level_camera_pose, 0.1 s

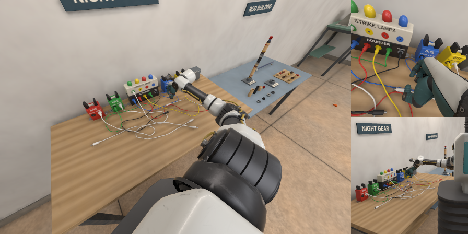R -38 552 658, -31 94 -16, -32 5 95, 11, tips 17 29 107, 17 66 107, 6 44 74, -10 40 66, -21 39 60. Base. Head -51 49. Camera 627, 1 76 65, 100 -1 0
R490638415469594484468505595011t500500500i500500500m500500500r500500500l500500500 B500500500 E500500

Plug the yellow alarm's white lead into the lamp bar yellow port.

R494644416468593482452501588011
